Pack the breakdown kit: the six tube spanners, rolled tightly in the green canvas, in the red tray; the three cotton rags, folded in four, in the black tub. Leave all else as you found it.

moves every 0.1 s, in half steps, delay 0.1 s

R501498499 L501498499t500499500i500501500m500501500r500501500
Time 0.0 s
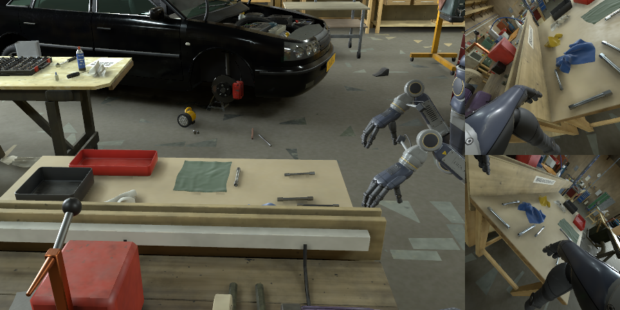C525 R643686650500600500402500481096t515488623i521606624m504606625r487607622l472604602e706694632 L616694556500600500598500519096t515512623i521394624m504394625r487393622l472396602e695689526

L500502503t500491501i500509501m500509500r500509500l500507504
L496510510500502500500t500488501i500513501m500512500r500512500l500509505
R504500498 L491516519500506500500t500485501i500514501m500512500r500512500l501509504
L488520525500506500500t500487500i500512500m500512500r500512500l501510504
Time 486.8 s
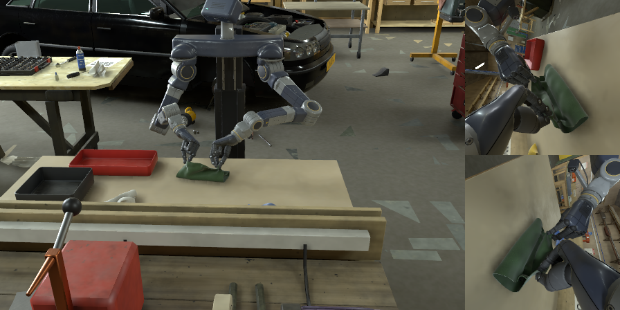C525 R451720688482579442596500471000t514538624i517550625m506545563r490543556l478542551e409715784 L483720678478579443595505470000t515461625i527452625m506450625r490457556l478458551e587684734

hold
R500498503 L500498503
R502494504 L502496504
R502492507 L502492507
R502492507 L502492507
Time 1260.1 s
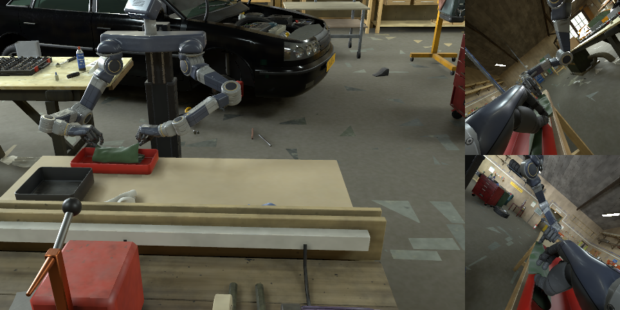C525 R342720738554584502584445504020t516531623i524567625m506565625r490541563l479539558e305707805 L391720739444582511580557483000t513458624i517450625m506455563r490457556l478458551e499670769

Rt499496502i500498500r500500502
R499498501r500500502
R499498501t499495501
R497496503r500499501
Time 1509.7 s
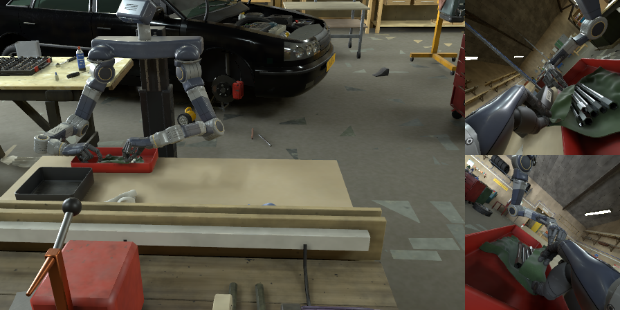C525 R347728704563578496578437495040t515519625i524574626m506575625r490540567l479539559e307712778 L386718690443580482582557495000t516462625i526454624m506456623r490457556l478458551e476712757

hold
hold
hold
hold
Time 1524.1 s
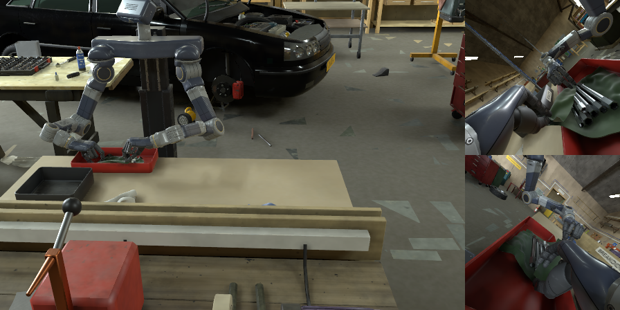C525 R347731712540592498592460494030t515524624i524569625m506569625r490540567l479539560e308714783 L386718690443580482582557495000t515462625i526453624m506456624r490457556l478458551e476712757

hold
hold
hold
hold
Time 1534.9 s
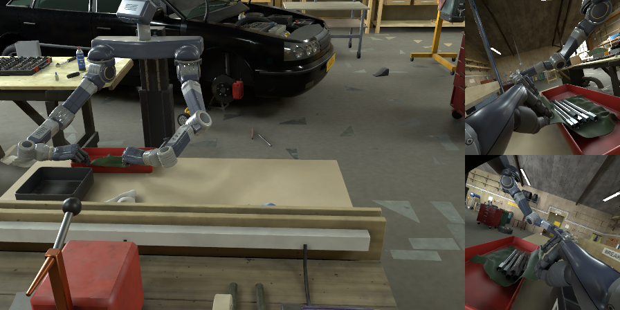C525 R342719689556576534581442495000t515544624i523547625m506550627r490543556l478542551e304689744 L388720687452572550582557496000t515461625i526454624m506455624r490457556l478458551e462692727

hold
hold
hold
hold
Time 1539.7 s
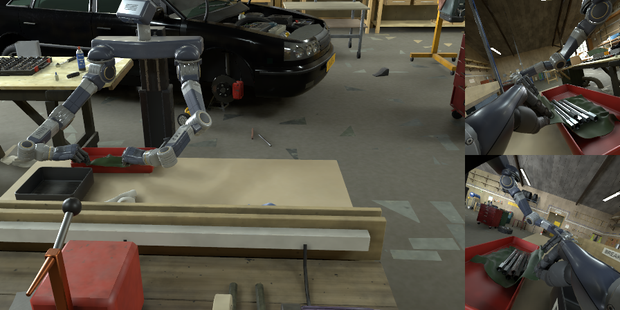C525 R342719689556576534581442495000t515544624i523547625m506550627r490543556l478542551e304689744 L388720687452572550582557496000t515461625i526454624m506455624r490457556l478458551e462692727

hold
hold
hold
hold
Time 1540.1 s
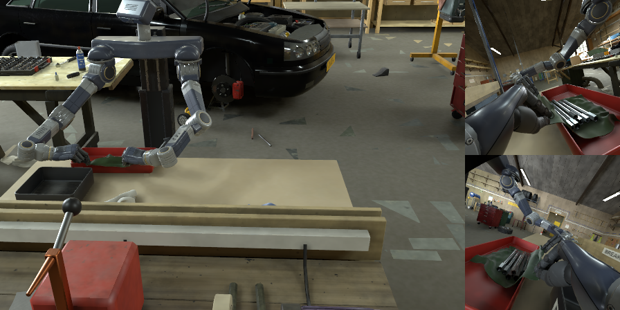C525 R342719689556576534581442495000t515544624i523547625m506550627r490543556l478542551e304689744 L388720687452572550582557496000t515461625i526454624m506455624r490457556l478458551e462692727

hold
hold
hold
hold
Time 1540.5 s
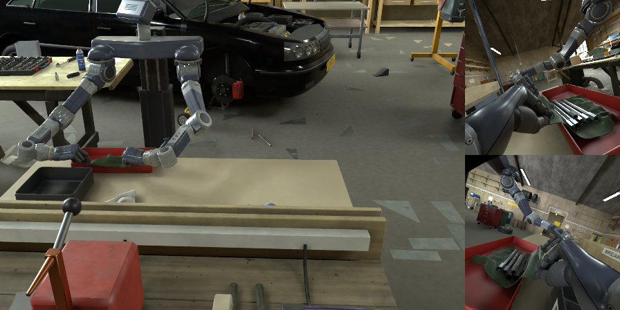C525 R342719689556576534581442495000t515544624i523547625m506550627r490543556l478542551e304689744 L388720687452572550582557496000t515461625i526454624m506455624r490457556l478458551e462692727

hold
hold
hold
hold
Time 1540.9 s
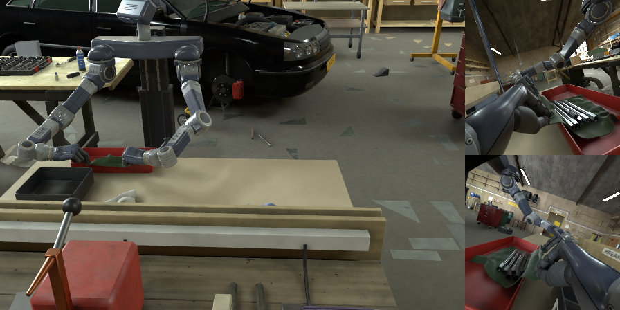C525 R342719689556576534581442495000t515544624i523547625m506550627r490543556l478542551e304689744 L388720687452572550582557496000t515461625i526454624m506455624r490457556l478458551e462692727

hold
hold
hold
hold
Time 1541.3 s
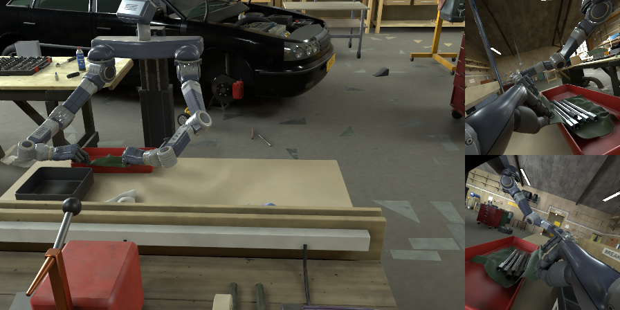C525 R342719689556576534581442495000t515544624i523547625m506550627r490543556l478542551e304689744 L388720687452572550582557496000t515461625i526454624m506455624r490457556l478458551e462692727

hold
hold
hold
Rt503523489i496489495m499487492 Lt503473488i494509496m499508495
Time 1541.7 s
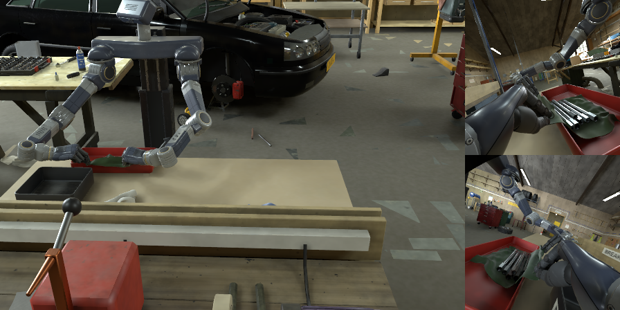C525 R342719689556576534581442495000t515544624i523547625m506550627r490543556l478542551e304689744 L388720687452572550582557496000t515461625i526454624m506455624r490457556l478458551e462692727

Rt501509495i500502500m500498496r500498502l501498502 Lt502487494i497499500m500497499r500501502l501501502
Rt501489499i502514501m501514499r500498506l501497504 Lt501506498i500486501m501482501r500502507l500501503
Rt501480500i503520501m501521500l501498507 Lt501516500i502478501m501475502r500502506l501502507
Rt501479501i502519499m500519500r500499504 Lt499519501i500479500m501476502l500501504
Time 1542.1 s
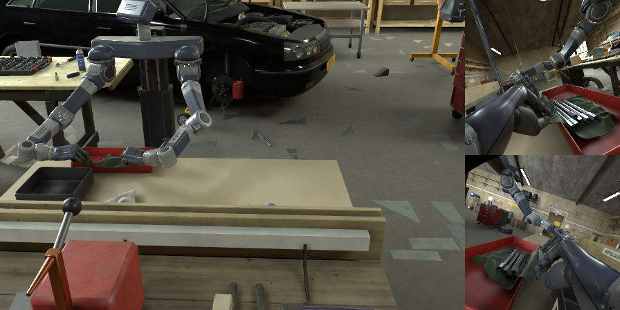C525 R342719689556576534581442495010t515535623i524559626m506562625r490541561l479539555e304689744 L388720687452572550582557496010t516466624i525441626m506440625r490459562l478460555e462692727

Rt500488501i500512499r500500502l500500504 Lt499513501i499486499m500488500r500500502
Rm500503500r500500502 Lt500504500i499496499m500497500r500500502l500500502
Rr500500502 Lm500501500
Rr500500502 Li500501500r500500502
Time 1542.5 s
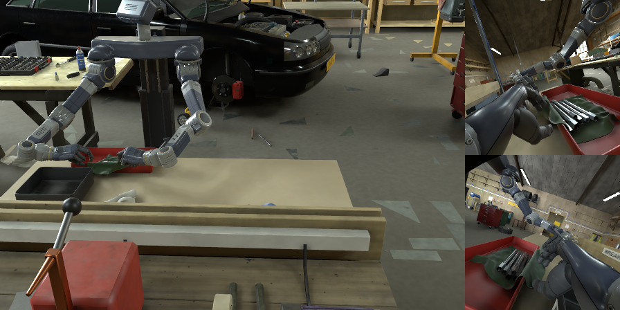C525 R342719689556576534581442495033t515523624i524570625m506571625r490541564l478539559e304689744 L388720687452572550582557496034t515478624i524429625m506428625r490460564l478461558e462692727

Rr500500502 Lr500500502l500500501
hold
hold
hold
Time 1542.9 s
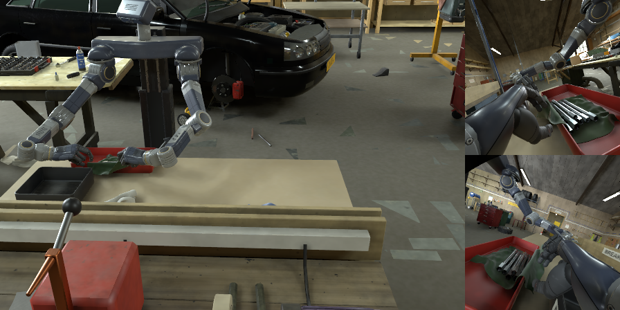C525 R342719689556576534581442495033t515523624i524571625m506571626r490541566l479539559e304689744 L388720687452572550582557495033t515477624i524429625m506429625r490460566l478461559e462692727

hold
hold
hold
hold
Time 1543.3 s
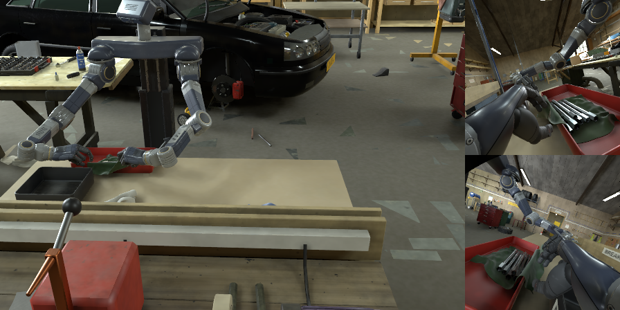C525 R342719689556576534581442495033t515523624i524571625m506571626r490541566l479539559e304689744 L388720687452572550582557496033t515477624i524429625m506429625r490460566l478461559e462692727

R500498503 L503498503
R489496503 L514498502
R478494507499500501500 L526496502e513492498
R472490512497502503500 L533490509497500497500
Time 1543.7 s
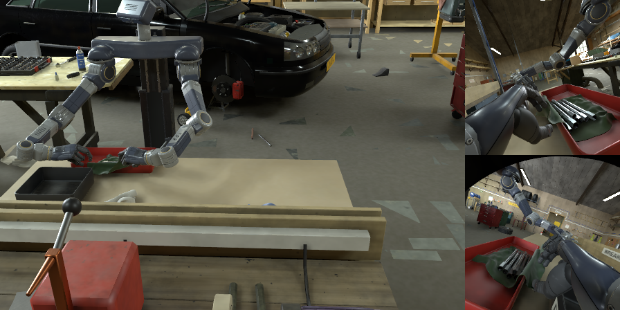C525 R340719689556576534582442495033t515523624i524571625m506571626r490541566l479539559e303688744 L390720687452572550582557496033t515477624i524429625m506429625r490460566l478461559e464691727

R472488518495502506500 L535486516493496496500
R478486526490506507500 L528486523486492495500
R488484530488508510500e468520552 L519482526480490492500
R494482533486510512500 L515482531478488491500
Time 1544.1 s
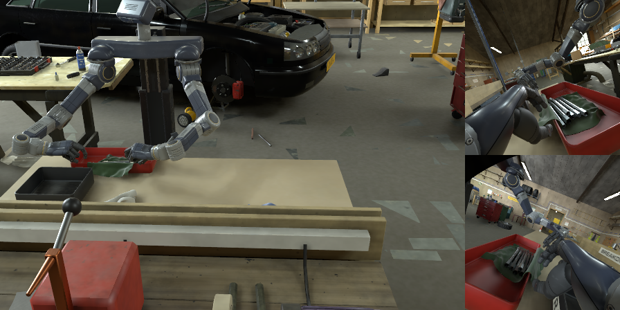C525 R335716694552581527585447495033t515523624i524571625m506571626r490541566l479539559e297691752 L396717690453579539585553494033t515477624i524429625m506429625r490460566l478461559e474695734

R496482534485510511500 L514482532480488489500
R500486538486508512500 L510484534481490491500
R506492541488506513500 L507488537481490491500e531512537
R514496543489506512500 L503494541484492491500e527510533
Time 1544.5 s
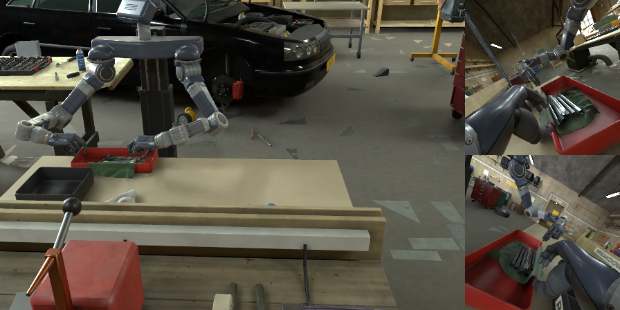C525 R334714701545588515589455495033t515523624i524571625m506571626r490541566l479539559e294697765 L398714697457587523589546494033t515477624i524429625m506429625r490460566l478461559e482699744

R522498544491504510500 L499496543488496489500
R526502546492504512500 L496500543488496489500
R526504546492504512500 L496502543488496489500
R526502546492502512500e510522542 L496502543490496491500
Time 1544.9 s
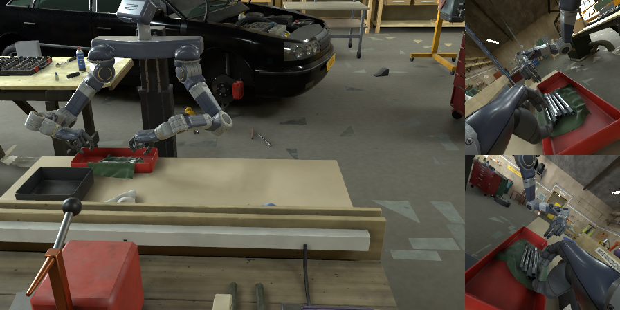C525 R339714710538592506593463495033t515523624i524571625m506571626r490541566l479539559e296704775 L398715705464592513593537494033t515477624i524429625m506429625r490460566l478461559e486702750

R525502547492502512500e509518541 L496500543488496489500
R524504544492504512500e506514544 L495504541488496489500
R526506543492504512500e503510544 L495506541490496491500
R529512543495502512500e509512538 L493510540493498490500
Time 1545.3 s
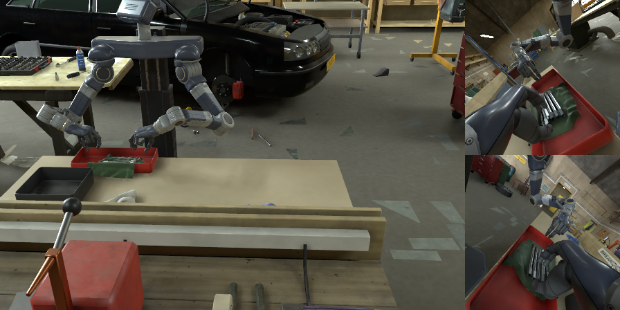C525 R344715719529596500596471494033t515523624i524571625m506571626r490541566l479539559e297707785 L397716714471596504595530494033t515477624i524429625m506429625r490460566l478461559e487704756

R528516540498500509500 L492514536497500492500
R527520536500500506500 L491520533498500493500
R527522533500500506500 L491522530498500493500
R525522532500500506500e514510526 L491522527500500494500
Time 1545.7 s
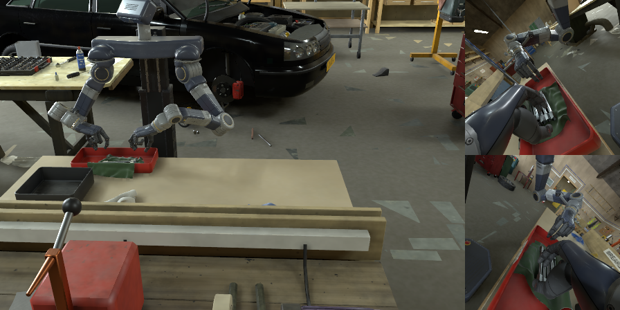C525 R350720727523597498597477494033t515523624i524571625m506571626r490541566l479539559e303712792 L395720721476597502597524494033t515477624i524429625m506429625r490460566l478461559e487707760

R525520529500500506500e500500527 L493520526500500494500
R518514522e501498520 L492514520
R511508515501500501500 L495508514
R506504508 L499504507
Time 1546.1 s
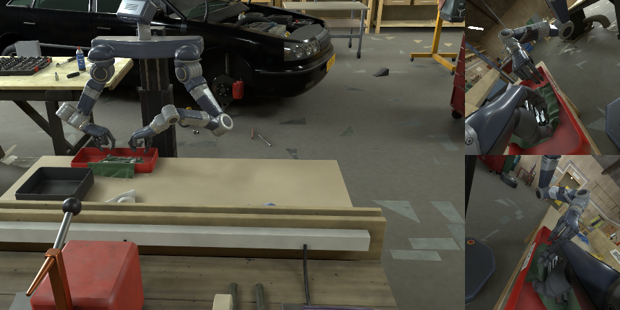C525 R354723732521598499598479494033t515523624i524571625m506571626r490541566l479539559e304712797 L394723725479598502598521494033t515477624i524429625m506429625r490460566l478461559e486708762

hold
hold
hold
hold
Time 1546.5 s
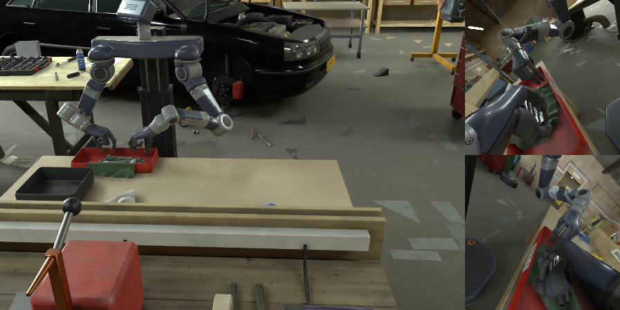C525 R354724732521598499598479494033t515523624i524571625m506571626r490541566l479539559e304712797 L394723725479598502598521494033t515477624i524429625m506429625r490460566l478461559e486709762

hold
hold
hold
hold
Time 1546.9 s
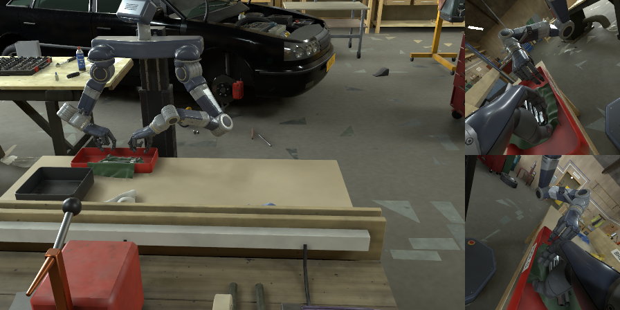C525 R354724732521598499598479494033t515523624i524571625m506571626r490541566l479539559e304712797 L394723725479598502598521494033t515477624i524429625m506429625r490460566l478461559e486709762

hold
hold
hold
hold
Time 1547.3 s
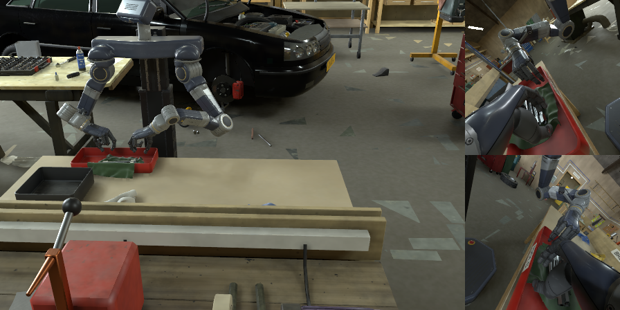C525 R354724732521598499598479494033t515523624i524571625m506571626r490541566l479539559e304712797 L394723725479598502598521494033t515477624i524429625m506429625r490460566l478461559e486708762

hold
hold
hold
hold
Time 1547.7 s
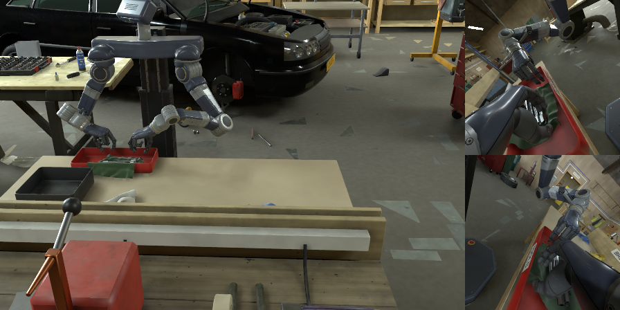C525 R354724732521598499598479494033t515523624i524571625m506571626r490541566l479539559e304712797 L394723725479598502598521494033t515477624i524429625m506429625r490460566l478461559e486708762

hold
hold
hold
hold
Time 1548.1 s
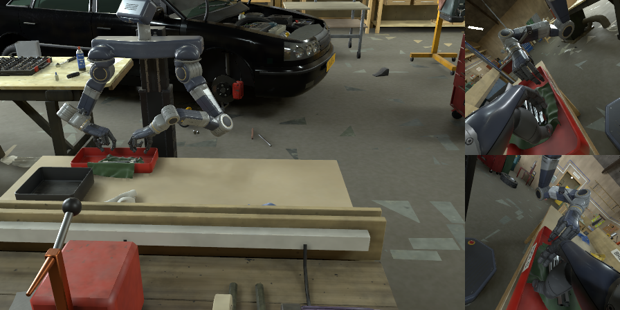C525 R354724732521598499598479494033t515523624i524571625m506571626r490541566l479539559e304712797 L394723725479598502598521494033t515477624i524429625m506429625r490460566l478461559e486709762

hold
hold
hold
hold
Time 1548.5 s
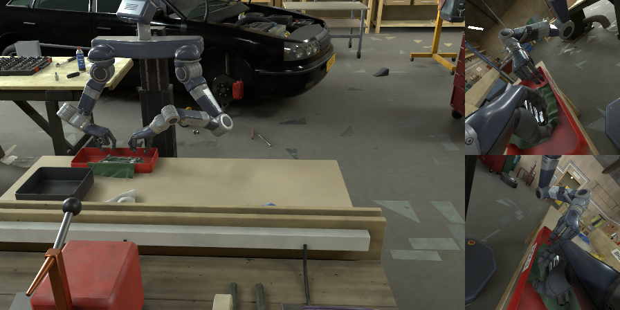C525 R354724732521598499598479494033t515523624i524571625m506571626r490541566l479539559e304712797 L394723725479598502598521494033t515477624i524429625m506429625r490460566l478461559e486709762

hold
hold
hold
hold
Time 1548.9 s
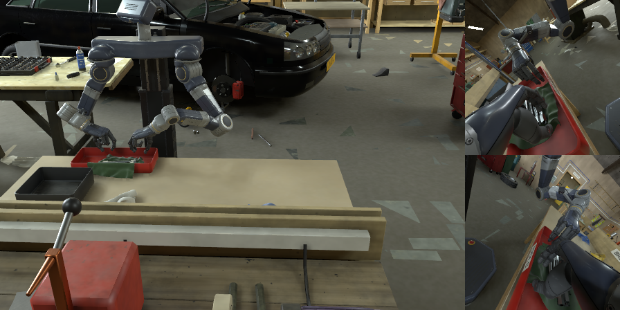C525 R354724732521598499598479494033t515523624i524571625m506571626r490541566l479539559e304712797 L394723725479598502598521494033t515477624i524429625m506429625r490460566l478461559e486708762

hold
hold
hold
hold
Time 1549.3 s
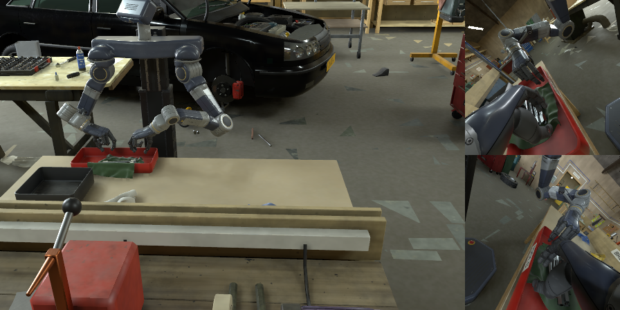C525 R354724732521598499598479494033t515523624i524571625m506571626r490541566l479539559e304712797 L394723725479598502598521494033t515477624i524429625m506429625r490460566l478461559e486708762

hold
hold
hold
hold
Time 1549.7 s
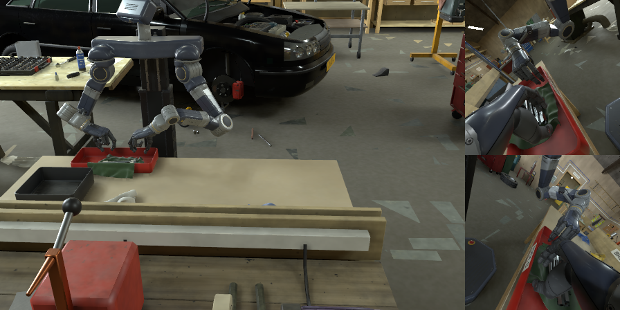C525 R354724732521598499598479494033t515523624i524571625m506571626r490541566l479539559e304712797 L394723725479598502598521494033t515477624i524429625m506429625r490460566l478461559e486708762

hold
hold
hold
hold
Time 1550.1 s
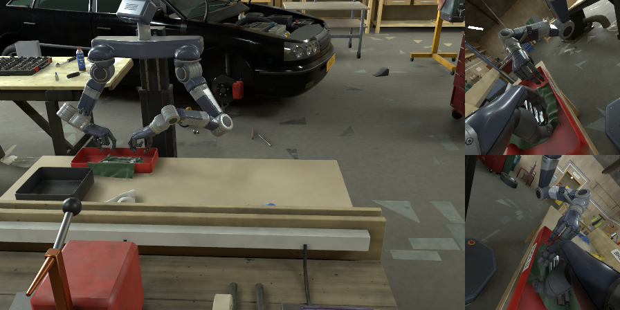C525 R354724732521598499598479494033t515523624i524571625m506571626r490541566l479539559e304712797 L394723725479598502598521494033t515477624i524429625m506429625r490460566l478461559e486708762

hold
hold
hold
hold
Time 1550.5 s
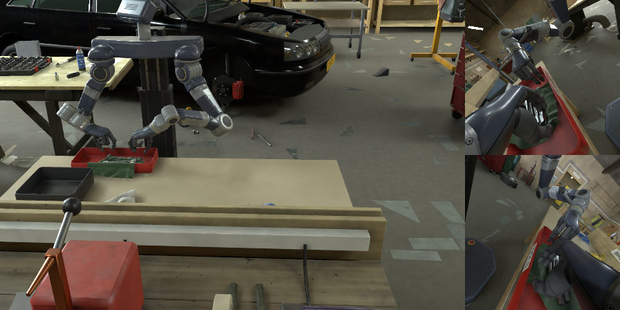C525 R354724732521598499598479494033t515523624i524571625m506571626r490541566l479539559e304712797 L394723725479598502598521494033t515477624i524429625m506429625r490460566l478461559e486708762

hold
hold
hold
hold
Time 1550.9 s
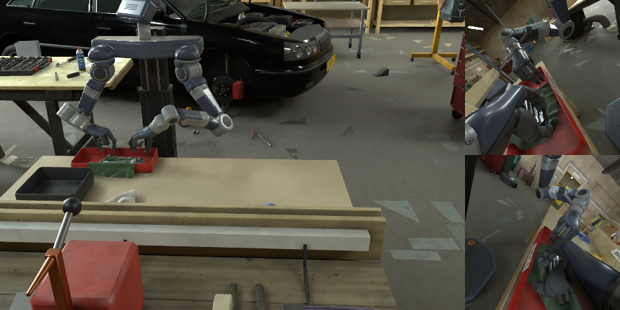C525 R354724732521598499598479494033t515523624i524571625m506571626r490541566l479539559e304712797 L394723725479598502598521494033t515477624i524429625m506429625r490460566l478461559e486708762

R501504501499500504500 L499506504498500496500
R501510501499500507500 L497512503500500492500
R504516501500500508500 L496516504500500492500
R504520501499500510500 L496518504498498490500e501494484
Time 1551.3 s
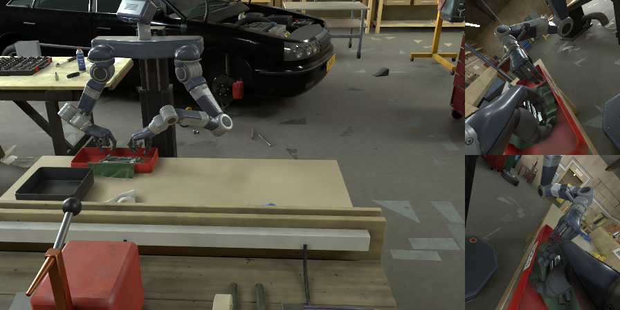C525 R354726732516599499598484494033t515523624i524571625m506571626r490541566l479539559e304712797 L393726725483599501598517493033t515477624i524429625m506429625r490460566l478461559e485708761

R504520501500500511500 L496520504500498489500e501492482
R504518501500500511500 L494520503500500489500
R504518501500500508500 L496520504500500492500
R503518503500500506500 L497516503498500493500
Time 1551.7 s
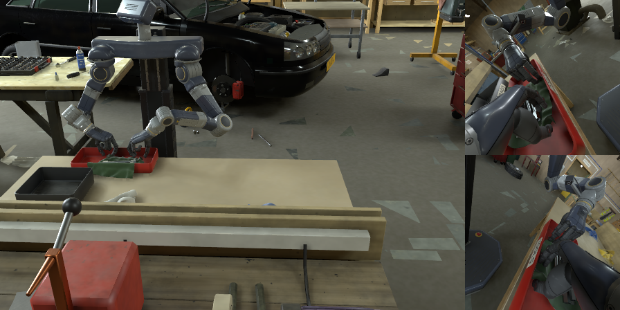C525 R355730732509600499599491494033t515523624i524571625m506571626r490541566l479539559e304713796 L392731726491600501599509494033t515477624i524429625m506429625r490460566l478461559e485707758

R501514501499500504500 L499512501
R501508501 L500508503
L500504503
hold
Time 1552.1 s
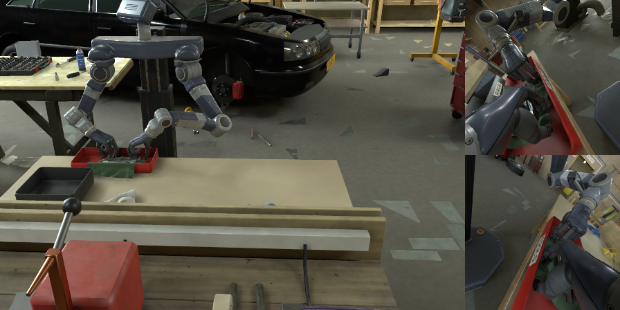C525 R355733732507600499600493494033t515523624i524571625m506571626r490541566l479539559e305713797 L392733726493600500600507494033t515477624i524429625m506429625r490460566l478461559e485707758

hold
hold
L501500501
R501502501 L501502501
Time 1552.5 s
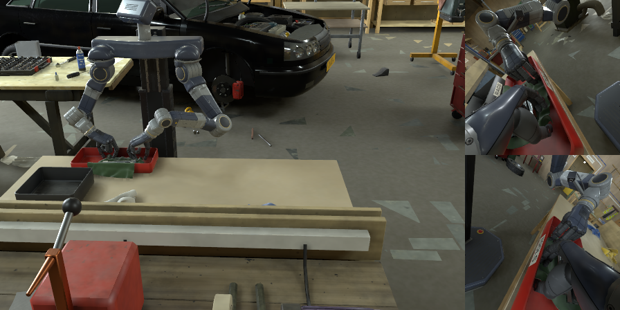C525 R355733732507600499600493494033t515523624i524571625m506571626r490541566l479539559e305713797 L392733726493600500600507494033t515477624i524429625m506429625r490460566l478461559e485707758

L501504501
R500502503 L500504503
R500504503 L500506503
hold
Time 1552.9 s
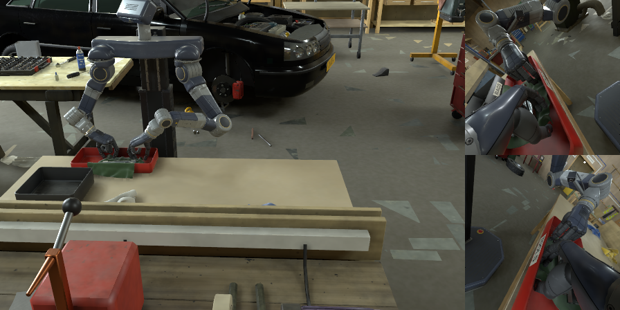C525 R355733732507600499600493494033t515523624i524571625m506571626r490541566l479539559e305713798 L392733726493600500600507494033t515477624i524429625m506429625r490460566l478461559e485707758

R501506501 L500504500
R500506500
L500504500500500500500
hold
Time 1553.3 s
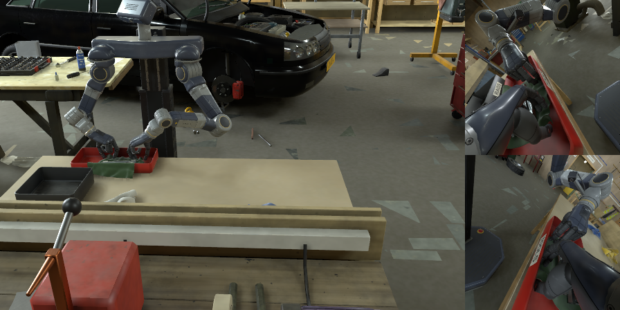C525 R355733732507600499600493494033t515523624i524571625m506571626r490541566l479539559e305713797 L392733726493600500600507494033t515477624i524429625m506429625r490460566l478461559e484707758

hold
hold
Rt500504500i500496500m500494499 Lt500495500i500504500m500505500
R500504500
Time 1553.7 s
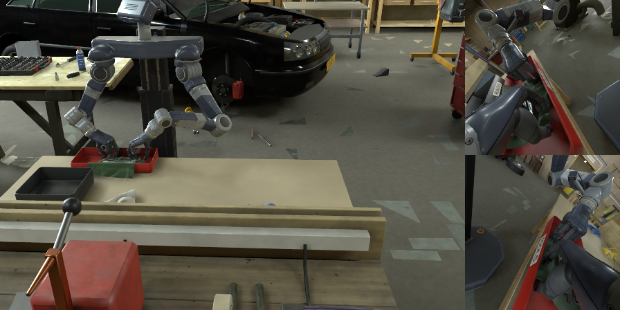C525 R355733732506600499600494494032t515523624i524570625m506570625r490541566l479539559e305713797 L392733726494600500600506494032t515477624i524430625m506430625r490460566l478461559e484707757

R501502501t500504500i500496500m500495500 Li500504500m500505500
R501502501t500505500i500496500m500496500 Lt500495500i500504500m500505500
Rt500505500i500496500m500496500 Lt500495500i500504500m500505500
Rt500505500i500496500m500495500 Lt500495500i500505500m500505500
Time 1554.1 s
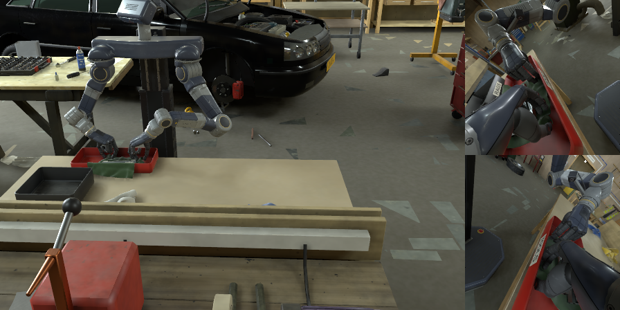C525 R355733732506600499600494494022t515527625i524564625m506563625r490541566l479539559e305713797 L392733726494600500600506494022t515474625i524436625m506437625r490460566l478461559e485707757

Rt500505500i500496500m500496500 L500502503t500494500i500505500m500505500
Rt500505500i500496500m500495500 Lt500494500i500505500m500505500
Rt500506500i500496500m500495500 Lt500494500i500505500m500506500
Rt500506499i500496500m500495500 L499504501t500493500i500505500m500506500
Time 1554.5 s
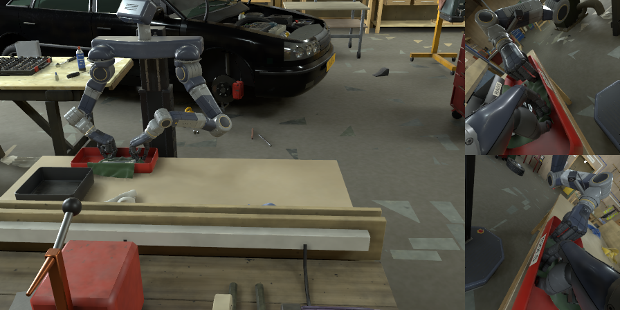C525 R355733732507600499600493494012t515531625i524559625m506557625r490541566l479539559e305713797 L392733726494600500600506494011t515468625i524442625m506443626r490460566l478461559e485707758

Rt500506499i500496500m500495500 Lt500493500i500505500m500506500
Rt500506500i500495500m500495500 Lt500493499i500505500m500506499
R500502500i500495500m500495500 Lt500492499i500506500m500506499
Rt500504500i500495500m500494500 Lt500492499i500506499m500506499
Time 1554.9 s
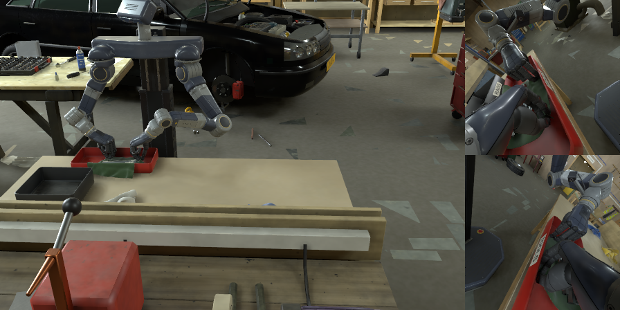C525 R355733732507600499600493494001t515537625i524554626m506552626r490541566l479539559e305713797 L392733726493600500600507494000t515463625i524447626m507448626r490460566l478461559e484707758

R500504503t500506499i500494499m500494499 Lt500492499i499506498m499502499
Rt500507500i500493499 Lt500490497m499505497
R499504501501500501500t500506500i499495499m500497499 Lt502479492i497509497m498511494r500500498l501500498
Rt501514495i497493498m499491496r500500499l500500499 Lt503470486i495514494m498516491r500500497
